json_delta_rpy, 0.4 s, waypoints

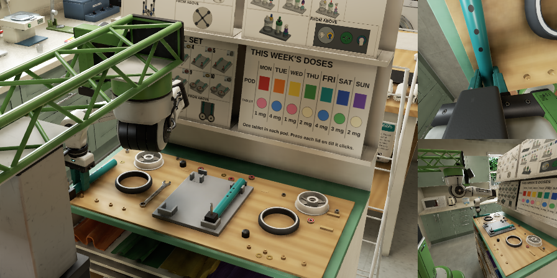R 562 411 27, 0 0 -100, -6 -100 0, 27. Base. Camera -693 -661 1059, 80 38 -47, 43 -90 1

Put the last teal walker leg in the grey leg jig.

{"arm": {"position": {"x": 2.6, "y": -11.2, "z": 36.0}, "rotation": {"roll": -0.1, "pitch": -0.2, "yaw": 0.3}, "grip": 0.00}, "base": {"forward": 0.1, "left": 0.0, "turn_left": 0.0}}
